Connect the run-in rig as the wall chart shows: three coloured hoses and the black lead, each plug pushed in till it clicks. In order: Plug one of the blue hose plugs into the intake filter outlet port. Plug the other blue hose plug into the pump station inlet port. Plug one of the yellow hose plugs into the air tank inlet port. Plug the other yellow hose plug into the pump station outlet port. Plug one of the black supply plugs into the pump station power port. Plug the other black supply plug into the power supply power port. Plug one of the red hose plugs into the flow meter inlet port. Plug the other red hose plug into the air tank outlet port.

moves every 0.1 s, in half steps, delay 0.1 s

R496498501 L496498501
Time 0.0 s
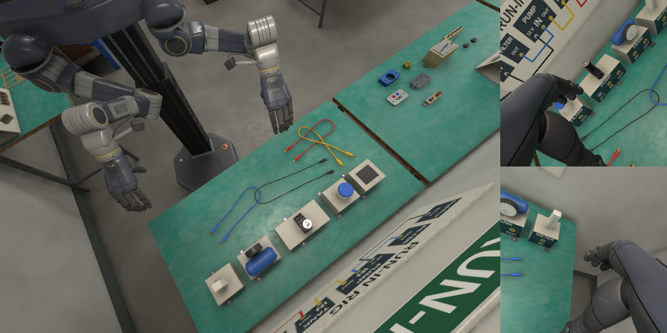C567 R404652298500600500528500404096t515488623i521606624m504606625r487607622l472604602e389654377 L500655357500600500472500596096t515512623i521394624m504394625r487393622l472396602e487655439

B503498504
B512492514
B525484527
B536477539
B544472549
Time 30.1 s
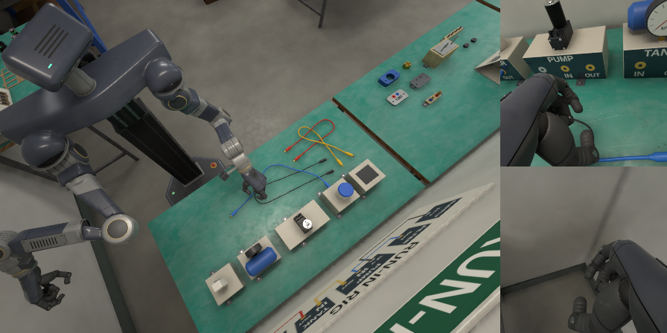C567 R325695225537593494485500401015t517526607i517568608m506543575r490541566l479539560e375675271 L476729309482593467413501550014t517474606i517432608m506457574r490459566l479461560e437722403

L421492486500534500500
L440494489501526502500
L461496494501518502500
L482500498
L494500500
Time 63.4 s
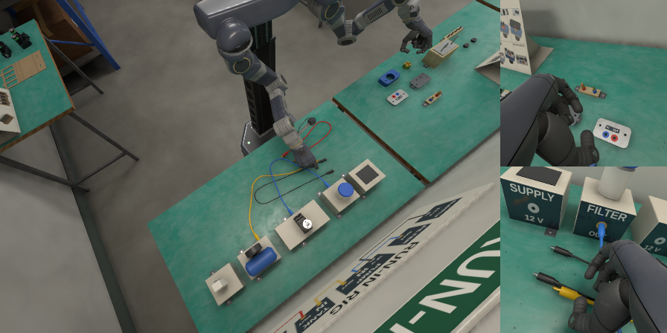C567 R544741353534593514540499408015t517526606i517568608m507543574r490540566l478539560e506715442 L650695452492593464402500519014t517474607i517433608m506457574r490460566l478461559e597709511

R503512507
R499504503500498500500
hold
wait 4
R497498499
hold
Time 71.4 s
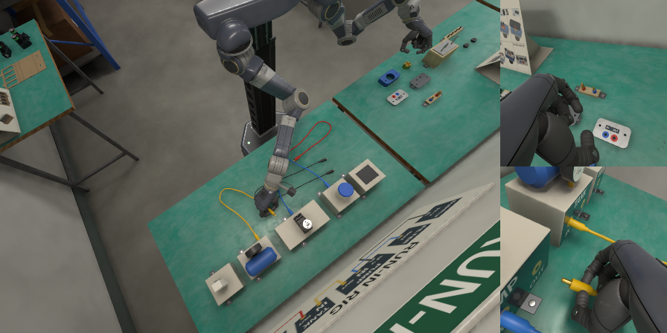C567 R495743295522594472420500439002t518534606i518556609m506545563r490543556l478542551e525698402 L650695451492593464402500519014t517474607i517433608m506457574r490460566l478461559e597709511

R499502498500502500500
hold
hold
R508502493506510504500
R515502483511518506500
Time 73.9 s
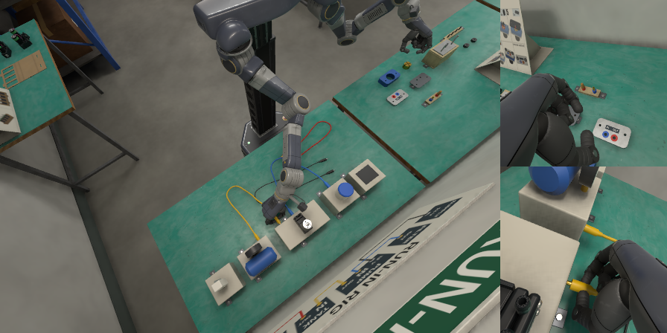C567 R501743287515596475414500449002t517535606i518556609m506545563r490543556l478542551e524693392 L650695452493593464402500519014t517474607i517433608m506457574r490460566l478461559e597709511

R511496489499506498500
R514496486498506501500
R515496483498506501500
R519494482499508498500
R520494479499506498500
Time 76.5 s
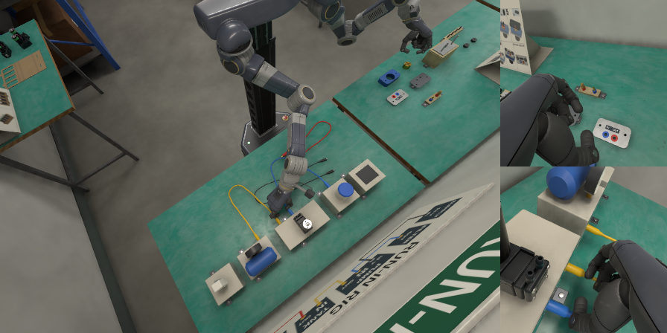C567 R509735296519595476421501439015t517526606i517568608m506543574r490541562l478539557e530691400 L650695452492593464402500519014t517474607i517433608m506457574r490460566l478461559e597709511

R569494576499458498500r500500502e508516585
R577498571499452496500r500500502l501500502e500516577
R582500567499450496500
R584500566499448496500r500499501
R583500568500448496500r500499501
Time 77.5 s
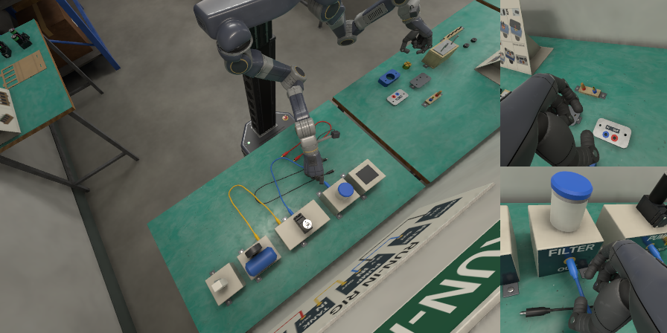C567 R551734334536593498495500400015t517526606i517568608m506543574r490540566l479539560e525701437 L650695452492593464402500519014t517474607i517433608m506457574r490460566l478461559e597709511

R538546537501474497500
R525542520501484497500
R516528509499490498500
R505514502
hold
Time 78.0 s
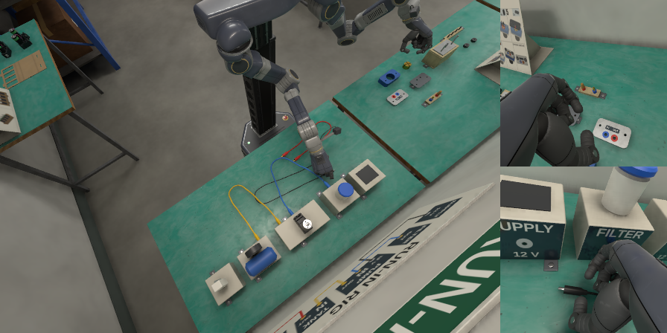C567 R562744343537593506517500402015t517526606i517568608m506543574r490540566l479539560e518707440 L650695451492593464402500519014t517474607i517433608m506457574r490460566l478461559e597709511

hold
hold
R499514492502502499500
R500530483502504499500
R499532487
R499526496500502500500t501504500i501496500e499500498
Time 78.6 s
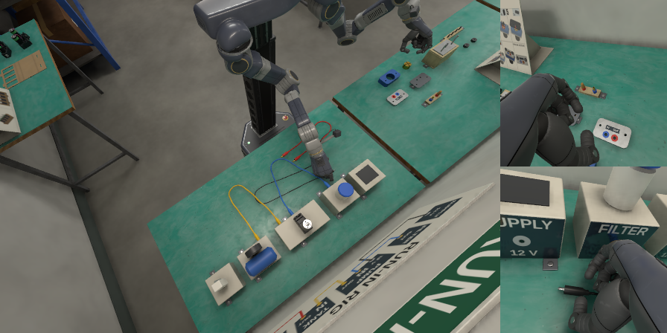C567 R562747341537593507516500401015t517526606i517568608m506543574r490540566l479539560e518708438 L650695452492593464402500519014t517474607i517433608m506457574r490460566l478461559e597709511

R498520501i501495500
R498516501t501504500
Ri500495500
Rt500502500i500495500
R496506501i500495500
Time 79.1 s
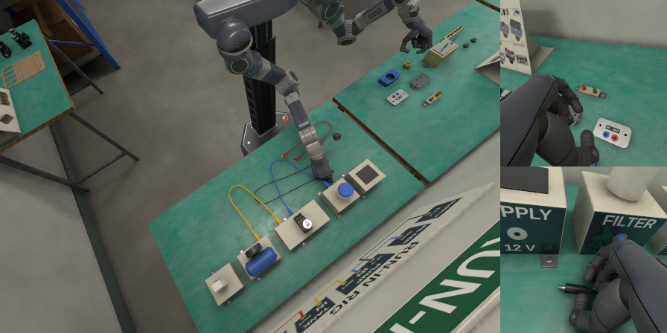C567 R563752340537593505515500401008t518530606i518563608m506543574r490540566l479539560e518708438 L650695452492593464402500519014t517474607i517433608m506457574r490460566l478461559e596709511

Rt500503500i501495500
Rt500503500i501495500
R497506499t500503500i501495500
Rt500500499i500498499
Rt501505498i501495497m500500498r500501498l500500499
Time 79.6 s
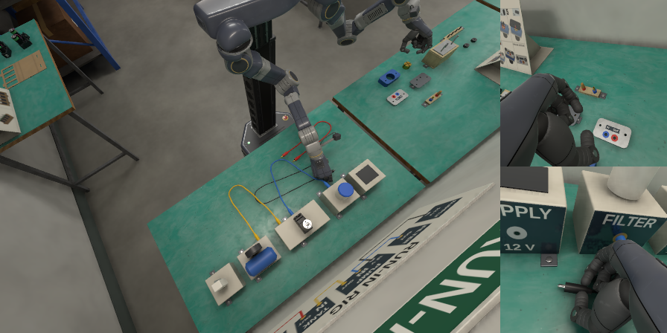C567 R562752340536593505515499401003t517533607i519557609m506543574r490540566l479539560e518708438 L650695452492593464402500519014t517474607i517433608m506457574r490460566l478461559e596709511

Rt501508496i501492495m500500497r500500497l500500497
Rt501510496m500500497
Rm500500497r500500497l501500497
Ri502491496m500500497r500500497l501501497
R492500507m500500497
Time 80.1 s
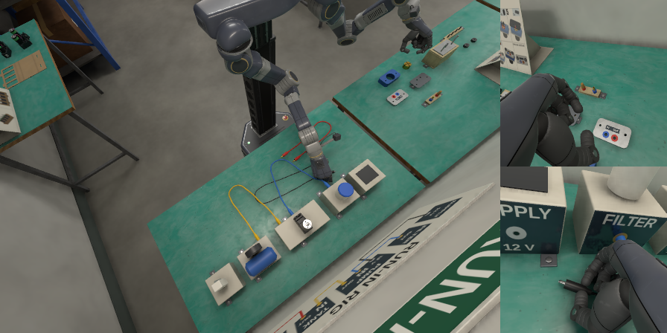C567 R563752340536593505515499401002t518534607i518556608m506543571r490540563l479539557e518708438 L650695452492593464402500519014t517474607i517433608m506457574r490460566l478461560e596709511

R487490516i502491495m500500497r500500497l500500498
R481474516502502499500t500509495m500500497l500500498
R474456506502508499500
R466446490502520499500i501490494m500500497r500501498l500501498
R457446472500532500500
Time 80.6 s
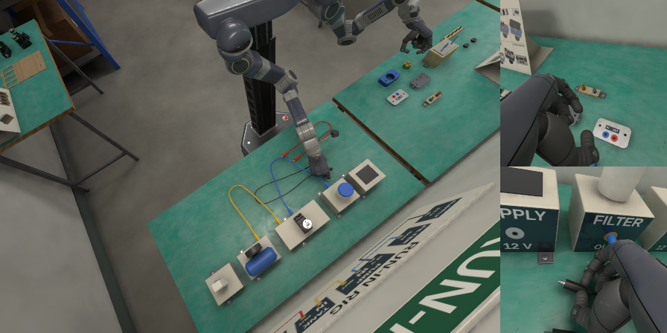C567 R559747342537593505512500401001t519534607i519556609m506544566r491540559l479540553e517708441 L650695451492593464402500519014t517474607i517433608m506457574r490460566l478461559e597709511

R450456460500542500500
R449472458500548500500t500510495m500501498r499501499l500501499e541458490
R452484459501550502500
R456494464501550502500
R455498466501550502500m500501500r500502499l500501499
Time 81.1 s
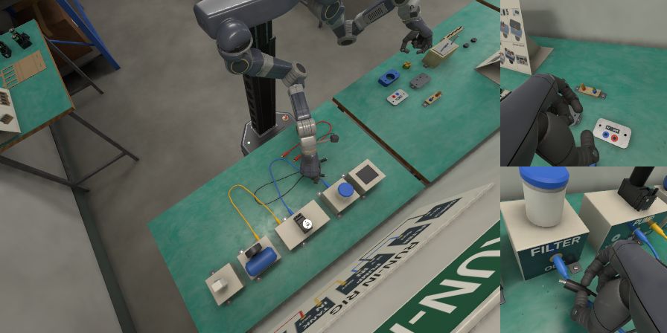C567 R547737332536593491473501404002t518534607i518556609m506544563r490541557l478541551e527698439 L650695452492593464402500519014t517474607i517433608m506457574r490460566l478461559e596709511

R453500469501548502500
R452500471501550502500
R453500473501550502500
R453502473500548500500
R452508471500546500500
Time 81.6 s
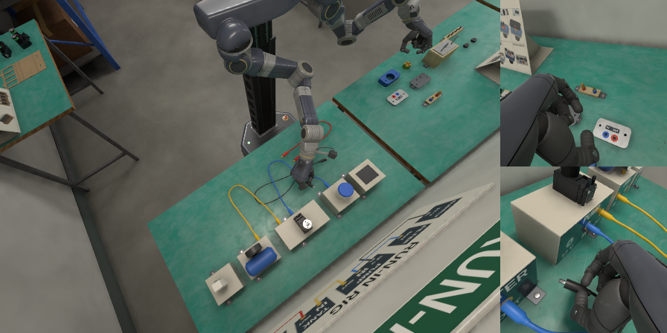C567 R534737323527594477432501426002t518534607i518556609m506545563r490543556l478542550e532693433 L650695452492593464402500519014t517474607i517433608m506457574r490460566l478461559e596709511

R454514471501540502500
R458524469501534502500e501500452
R466526473500526500500e499500460
R476520482500516500500
R486512491500508500500
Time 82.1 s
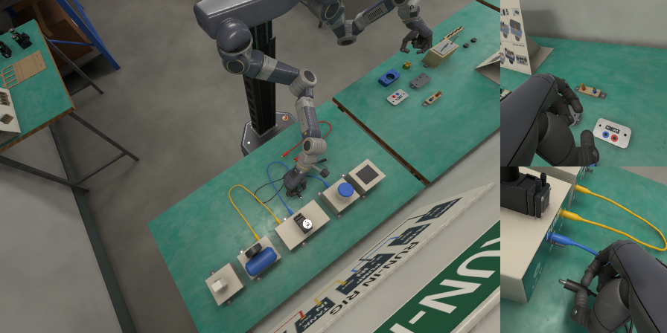C567 R523742314516594470411501454002t518534607i518556609m506545563r490543556l478542550e533693421 L650695451492593464402500519014t517474607i517433608m506457574r490460566l478461559e596709511

R492504497
hold
hold
R500496496500490500500
R505494490500480500500
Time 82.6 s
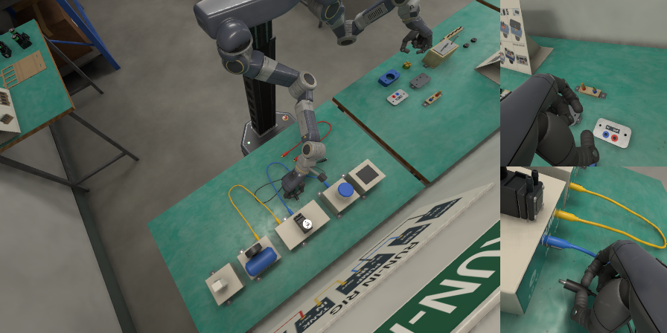C567 R522744313516594469410501457002t518534607i518556609m506545563r490543556l478542550e533693419 L650695452492593464402500519014t517474607i517433608m506457574r490460566l478461559e596709511

R506494489500478500500
R506494489498480501500
R508496486498486501500
R510498483
R509498484
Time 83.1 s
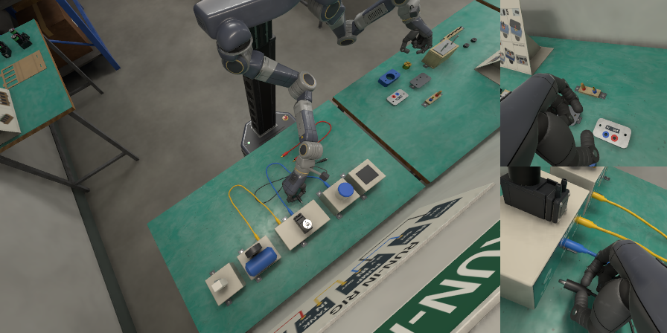C567 R524742309520594472418500442002t518534607i518556609m506545563r490543556l478542550e532693419 L650695452492593464402500519014t517474607i517433608m506457574r490460566l478461559e596709511

R506498487
R503498492
R502498495
R504500494
R504500494
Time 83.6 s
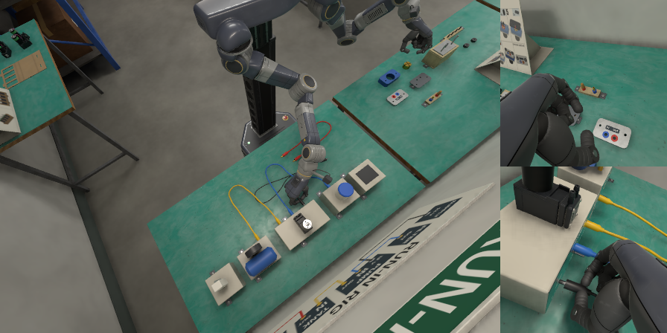C567 R526742307519594472418500442002t518534607i518556609m506545563r490543556l478542550e532693416 L650695452492593464402500519014t517474607i517433608m506457574r490460566l478461559e596709511

hold
hold
hold
R501498497
hold
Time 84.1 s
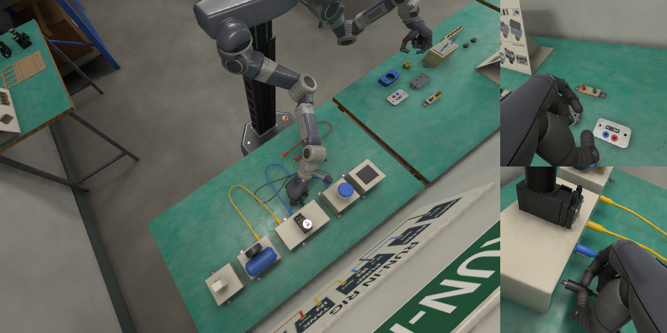C567 R527742306520594472418500442002t517534607i518556609m506545563r490543556l478542550e532693415 L650695452492593464402500519014t517474607i517433608m506457574r490460566l478461559e596709511

Rt502512494i502488493l500500501
Rt503520488i504481487m500499501r500500501l501499501
R503500497499502498500t505527481i505475479
R507500495i501474477
R505498496500504500500m500501499r500500499
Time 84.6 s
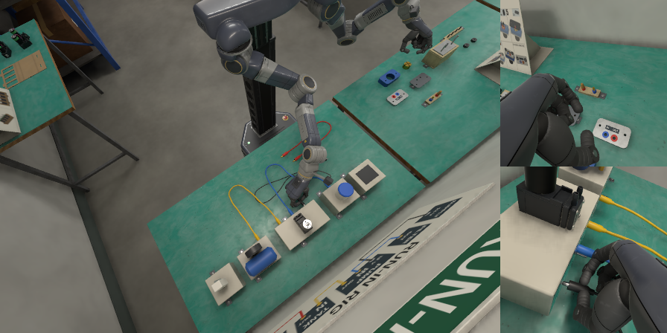C567 R527743305520594471418500443000t516535606i519557610m507544564r490543557l479541551e532692414 L650695451493593464402500519014t517474607i517433608m506457574r490460566l478461559e596709511

R506496493500506500500t507526482i506473476l500501499e506488487
R507498491500506500500
R510498487500504500500
R512498487500504500500
R514496486499504498500
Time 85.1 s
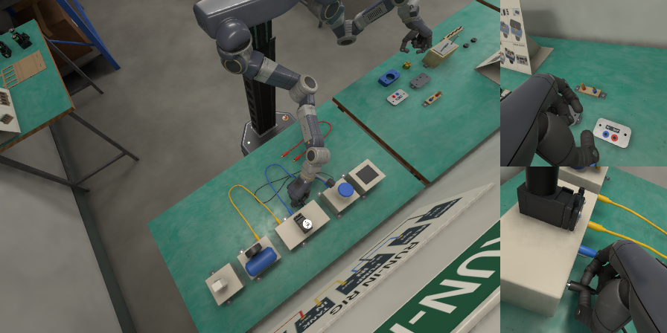C567 R528742305517594471415500448001t514536606i518557610m506545563r490543556l478542551e533691412 L650695452493593463402500519014t517474607i517433608m506457574r490460566l478461559e596709511

R514496486497504499500
R511498489
R507500491499500498500
R504498494t505525482i507473477
hold
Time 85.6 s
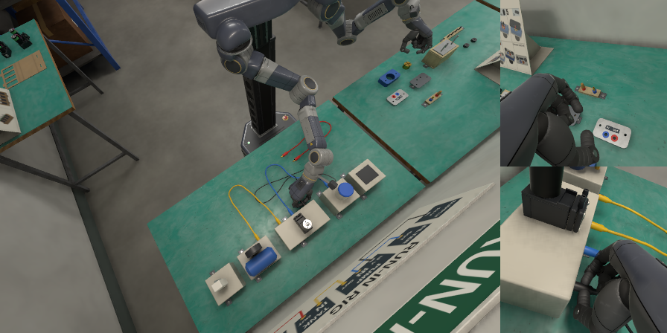C567 R529742304517594470413500450000t516536606i518557610m506545563r490543556l478542551e533691410 L650695452492593464402500519014t517474607i517433608m506457574r490460566l478461560e597709511

hold
R502498495500494500500
R499498496500490500500t504520487i505478484
R497500497500488500500t501507496i502492495
R497500497500488500500t500499500i500501500
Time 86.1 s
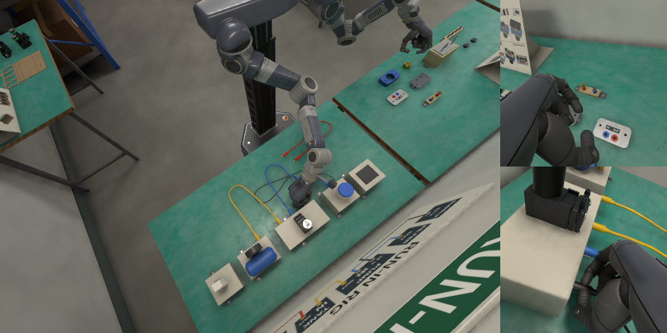C567 R529742304519594471416500446000t516536606i518557610m506545563r490543556l478542551e533691411 L650695452493593464402500519014t517474607i517433608m506457574r490460566l478461559e596709511

R497498497t500498500i500502500
R497500499t500497500i499504500
Rt500496500i499505500
R496498501t500489501i499511499m500499505r500500503l500498504
R497488503i499508499m500498507r500499504l500499503
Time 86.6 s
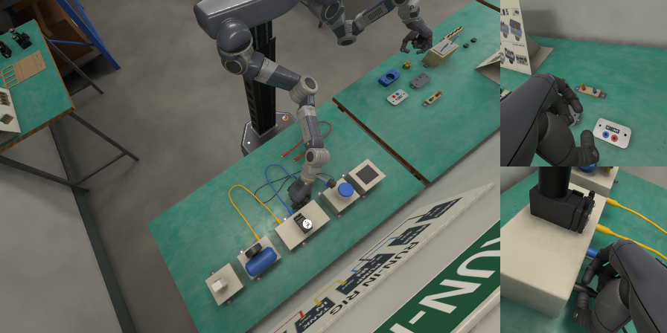C567 R529742303520594472418500443007t516531606i518561610m506545563r490543556l478542551e533691412 L650695451492593464402500519014t517474607i517433608m506457574r490460566l478461559e596709511

R497478510500496500500t501496500m500498507r500498507l501498506
R497470525499488498500i500501499m500499507r500499504l500499503
R498464544499480498500r499501504l500500503e513488551
R504466559499466498500r500500502l500500502
R507476566500456500500t500501500r500500502
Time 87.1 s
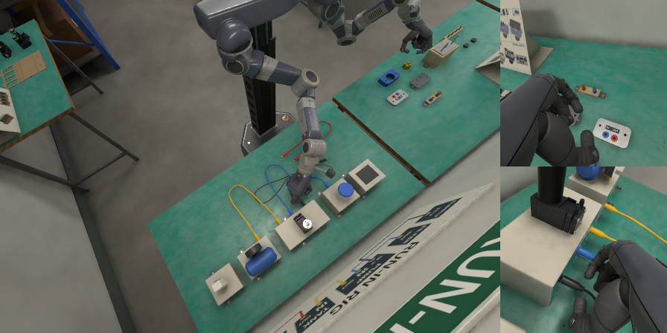C567 R529735310524594474425501433015t517525607i517568608m506543573r490542563l478540557e535689418 L650695451492593464402500519014t517474607i517433608m506457574r490460566l478461559e596709511

R504484561500452500500m500500501
R506488554499448498500r500499501l500500501
R506490549499448498500i500499500r500499501
R506492549500448500500r500499501
R509490550499446498500r500500501
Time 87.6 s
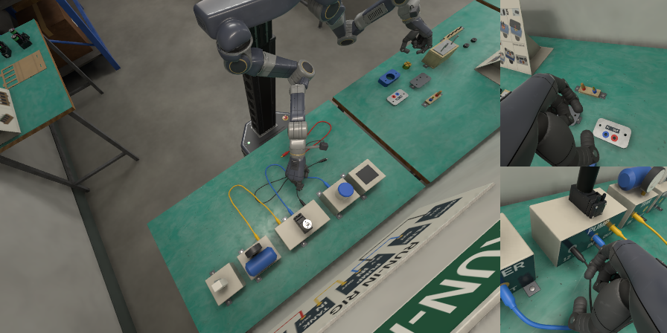C567 R532731326534593487463500407015t517526607i517568608m506543574r490540565l478540559e532692434 L650695452492593464402500519014t517474607i517433608m506457574r490460566l478461559e596709511

R509488550499446498500r500500501l501499501
R509488550499448498500
R511490549501448497500e480526497
R510492548501450497500e484520491
R508492542501454497500
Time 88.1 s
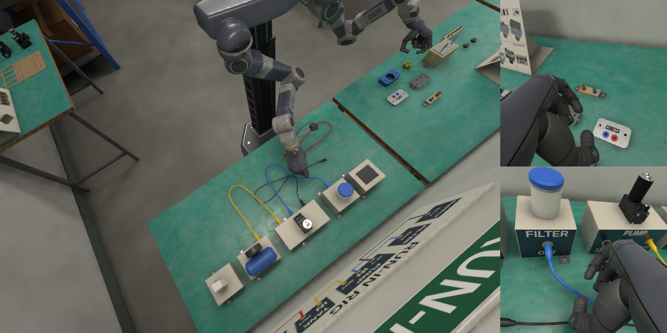C567 R535729341537593504512500401014t517526607i517567608m506543574r490540566l479539560e525702437 L650695452492593464402500519014t517474607i517433608m506457574r490460566l478461559e597709511

R506494532499464498500
R502496521500478500500
R500496511502490499500
hold
hold
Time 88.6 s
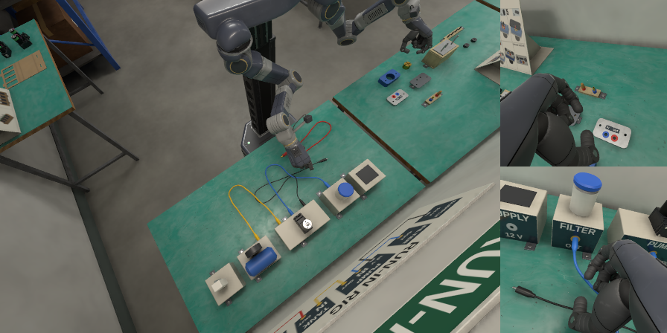C567 R537727347535593513534500406014t517526607i517567608m506543574r490540566l479539560e522705435 L650695452492593464402500519014t517474607i517433608m506457574r490460566l478461559e597709511

hold
hold
B500501500
B500509500
B500522500
B500536500
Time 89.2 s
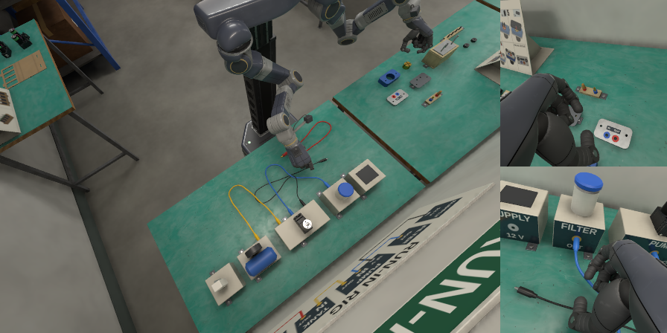C567 R538728348536592513534500406014t517526607i517567608m506543574r490540566l479539560e523705436 L651694452493593464402500519014t517474607i517433608m506457574r490460566l478461559e598709512

B500543500
B500542500
B500532500
R490502495 B500517500
hold
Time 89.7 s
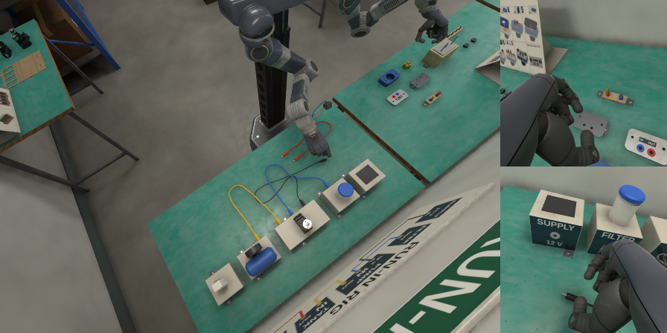C567 R556727361535593512534500406014t517526607i517567608m506543574r490540566l479539560e539705448 L670696466492593463402499519014t517474607i517433608m506457574r490460566l478461559e614709523

hold
hold
hold
hold
hold
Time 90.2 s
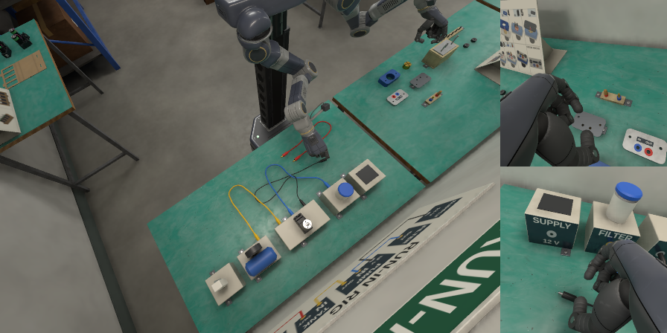C567 R554728359536593513534500406014t517526607i517567608m506543574r490540566l479539560e540705448 L668694464493593464402500519014t517474607i517433608m506457574r490460566l478461559e615709524

hold
hold
hold
R498502501
R500514500
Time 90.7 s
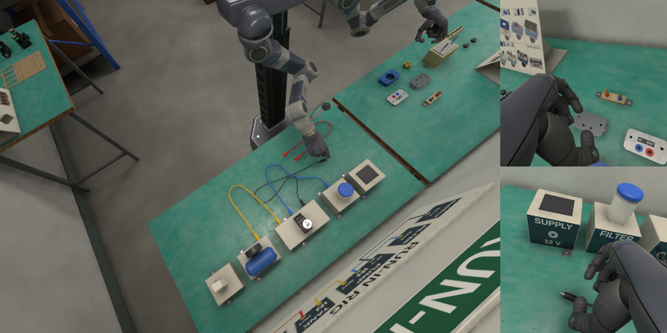C567 R555728360536593513534500406014t517526607i517567608m506543574r490540566l479539560e540705448 L668695464493593464402500519014t517474607i517433608m506457574r490460566l478461559e615709524

R499530496500502500500
R499554492500504500500
R501572491500504500500
R499562492
R500542494500502500500
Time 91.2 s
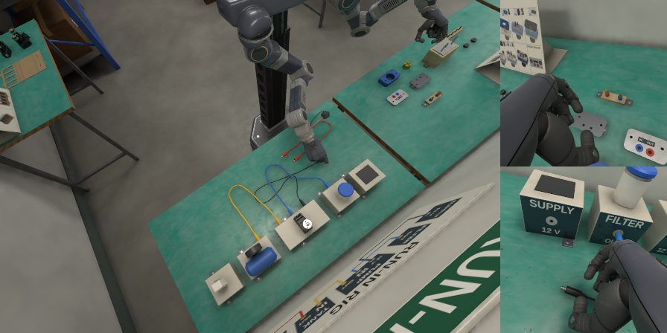C567 R555741358535593513532500405014t517526607i517567608m506543574r490540566l479539560e536708450 L668695465492593464402500519014t517474607i517433608m506457574r490460566l478461559e615709524

R499520498
hold
hold
hold
R503516490e502500495
R506532483498498501500e499504487
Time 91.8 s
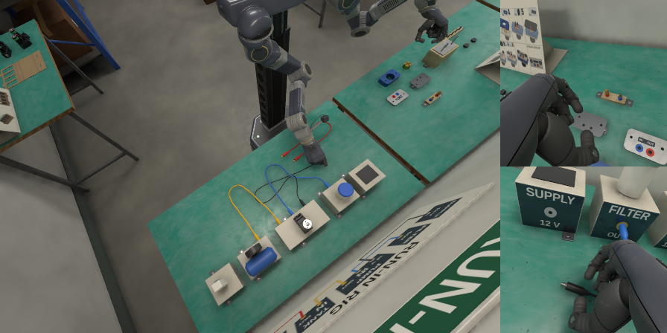C567 R555744358536593512532500405014t517526607i517567608m506543574r490540566l479539560e534710451 L668695465492593464402500519014t517474607i517433608m506457574r490460566l478461559e615709524

R504532488e494506491
R499526496t501504500i501496500e493506498
R496518501499500498500t501505500i501495500e496504500
R498510501i501495500
R498504501i500495500
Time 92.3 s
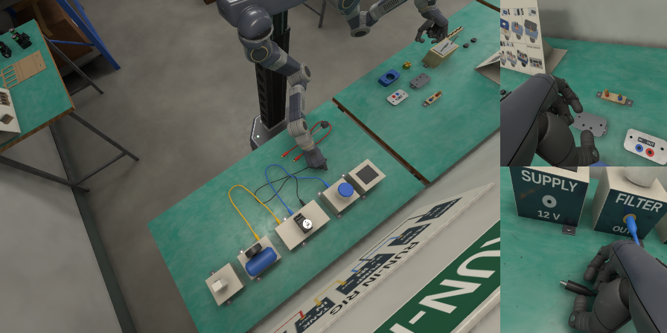C567 R557752355535593512533500405010t517529607i518564608m506543574r490540566l479539560e533711450 L668695465492593464402500519014t517474607i517433608m506457574r490460566l478461559e615709524

Ri500495500
Rt500501500i500495500
Rt500503500i501495500
R498500501t500504500i501495500
Rt500500499i500499499
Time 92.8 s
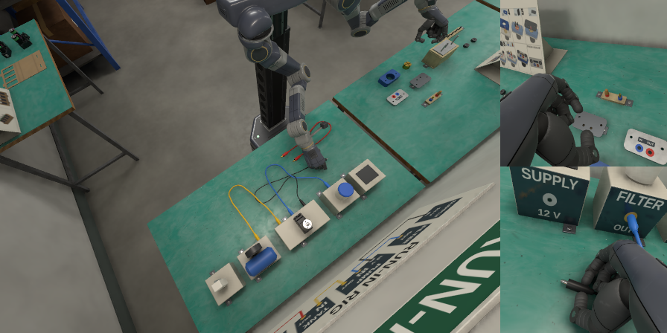C567 R557753355536593512533499405004t518532607i518558608m507543574r490540566l479539560e533711450 L668695465492593464402500519014t517474607i517433608m506457574r490460566l478461559e615709524

R498502501t500503497i500497497m500500499r500500499l500500499
Rt501506496i501494495m500500497r500500497l500500497
Rt501508496i502492496l501500497
Rm500500497r500500497
R498498501t500507497m500500497r500500497l501501497
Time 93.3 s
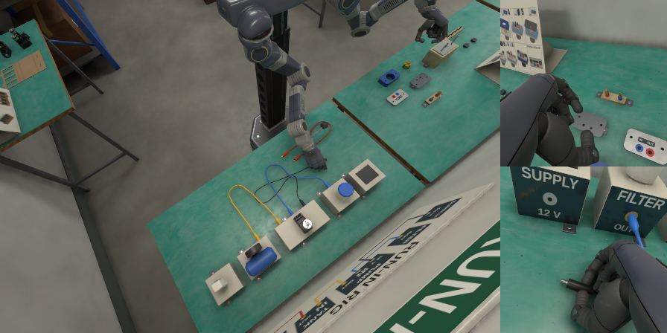C567 R557753355536593512533500405001t518534605i519556607m507543572r490540564l479539557e533711450 L668695465492593464402500519014t517474607i517433608m506457574r490460566l478461559e615709524

R498490501m500500497
R498478501m500500497r500500497
R500462500500506500500t501507497m500500497r500500497l500500498
R506450500500512500500
R517448500500524500500i500492496m500500497r500501497l500500498
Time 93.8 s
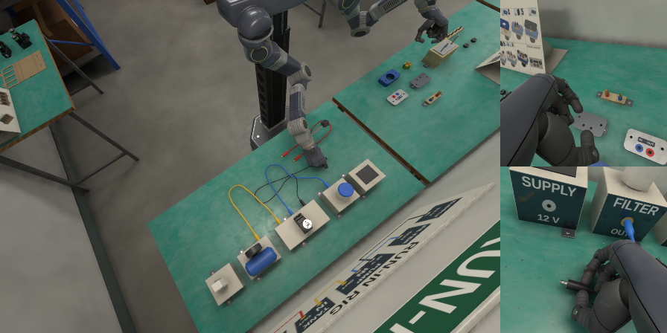C567 R557748355536593511531500405001t518534606i520556608m507543568r490540560l479540554e535710450 L668695464492593464402500519014t517474607i517433608m506457574r490460566l478461559e615709524

R523450499500538500500
R525462499500546500500
R522476500501548502500m500501498r499501499l500501499
R520490501501548502500e542424535
R517498500501548502500
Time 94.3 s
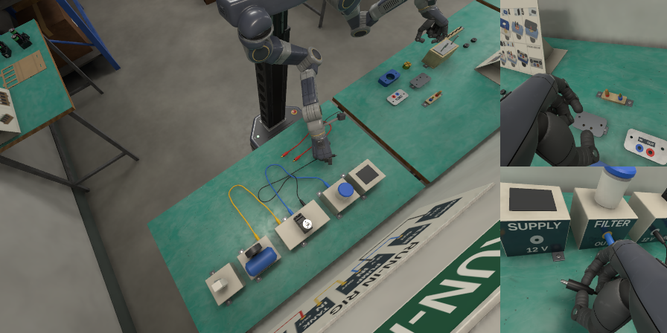C567 R563737355537593499497500400001t518534606i519556608m507543564r490541557l479540552e545696459 L668695465492593464402500519014t517474607i517433608m506457574r490460566l478461559e615709524

R518500502501548502500m500501499r500501499l500501499
R519500503500548500500
R519500503500548500500
R517500500501550502500
R516502498499550503500
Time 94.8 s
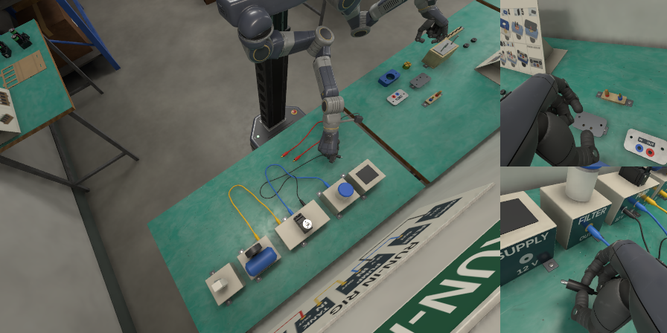C567 R569737355533593484454501411002t518534606i519556608m507545563r490542556l478542551e553678464 L668695465492593464402500519014t517474607i517433608m506457574r490460566l478461559e615709524

R520506496498548501500
R526516494500542500500
R529524493500536500500
R523524493500526500500
R515518494500516500500
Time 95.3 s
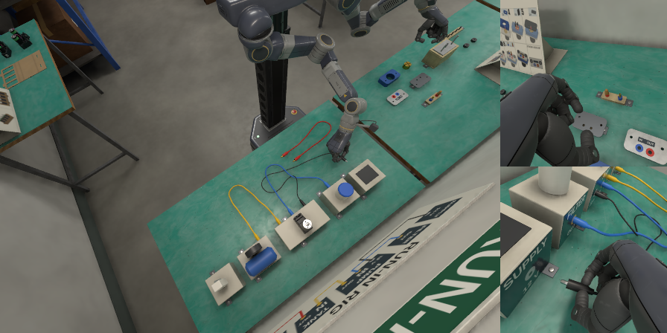C567 R576741353522593472422500437002t518534606i519556608m507545563r490542556l478542551e554683456 L668695465493593464402500519014t517474607i517433608m506457574r490460566l478461559e615709524

R506508498
R500502500499502498500
hold
hold
hold
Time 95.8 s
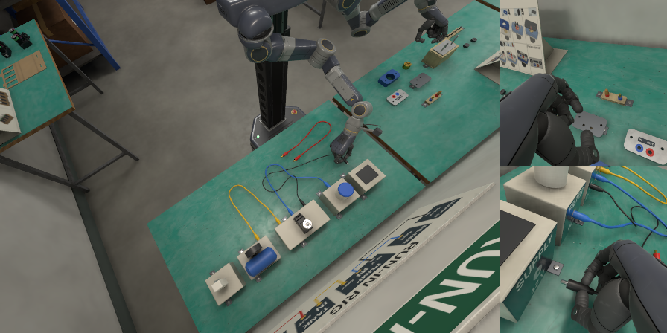C567 R578743352520593470417500444002t518534606i519556608m507545563r490542556l478542551e554684452 L668695465493593464402500519014t517474607i517433608m506457574r490460566l478461559e615709524

R505498491502504499500
R514498482503506501500e512486465
R515498477
R512500480
R508498486
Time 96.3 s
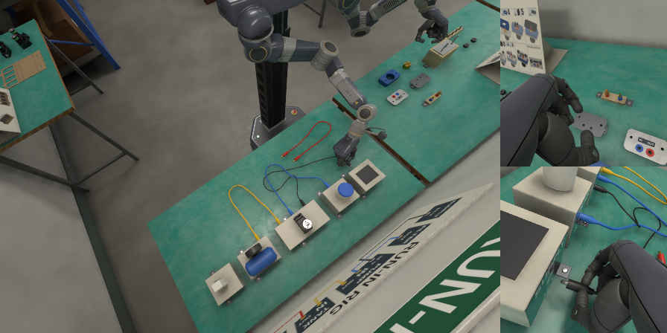C567 R581743349519594471416500446002t518534606i519556608m507545563r490542556l478542551e556682447 L668695464492593464402500519014t517474607i517433608m506457574r490460566l478461560e615709524

R506498489499500498500
R505498491
R502500493
R502500495
R504498494
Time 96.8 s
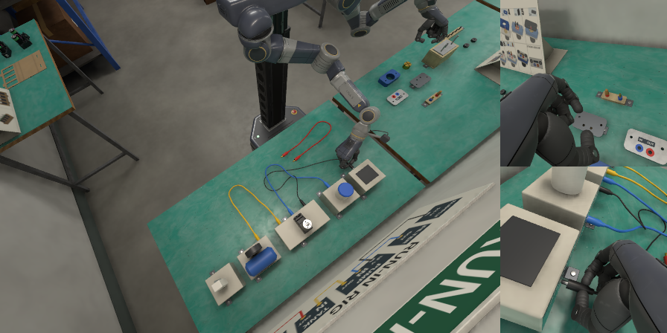C567 R583743346519594470416500446002t518534606i519556608m507545563r490542556l478542551e557682443 L668695465492593464402500519014t517474607i517433608m506457574r490460566l478461559e615709524

hold
R501498497
hold
hold
Rt502509495i502490494m500500501l500500501
R501500497500502500500t503518490i504483488m500500502r500500501
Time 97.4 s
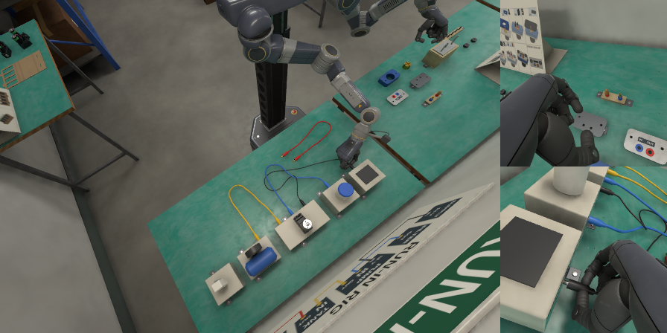C567 R583743345519594470416500446002t517534606i519556608m507545563r490542556l478542551e557682442 L668695465492593464402500519014t517474607i517433608m506457574r490460566l478461559e615709524

R502498495500504500500t505524484i506477482m500500501
R503498492500504500500t505524484r500501500
R504498488500504500500t505525483i506476481m500500499
R505496485499506498500l500500499
R505496485499506498500
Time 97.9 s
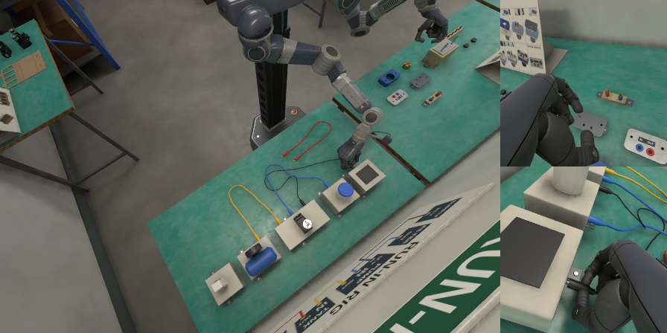C567 R584743345518594470414500449000t517535606i519556608m507545563r490543557l478542552e557682440 L668695465493593463402500519014t517474607i517433608m506457574r490460566l478461559e615709524

R505498485500506500500
R505496485500506500500
R506496483
R506498483499502498500t505525483
R504498483497502499500
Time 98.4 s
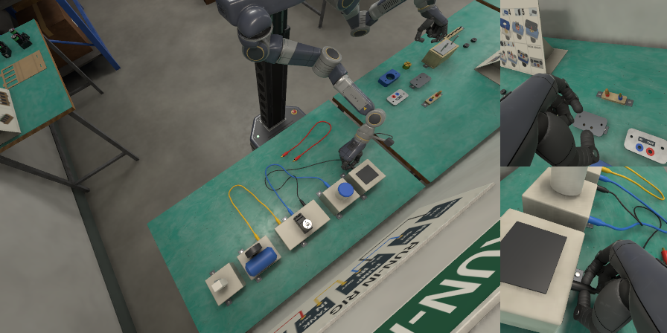C567 R585743344516594470412500453000t515535606i519556608m507545563r490543556l478542551e557681436 L668695465493593463402500519014t517474607i517433608m506457574r490460566l478461559e615709524

hold
hold
R503498490500494500500
R500498494500490500500t505519488i504480487
R497500497500488500500t502507496i502492496
